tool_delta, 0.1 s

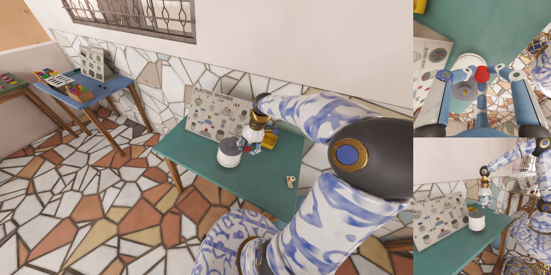R 194 524 394, 0 100 0, -45 0 -89, 23, tips 0 -19 146, 17 9 146, -17 9 146. Base. Camera 1528, 0 75 66, 100 0 0

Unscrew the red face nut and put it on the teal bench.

R549503522500500516485t500515492i481488488m518489489 B500500500
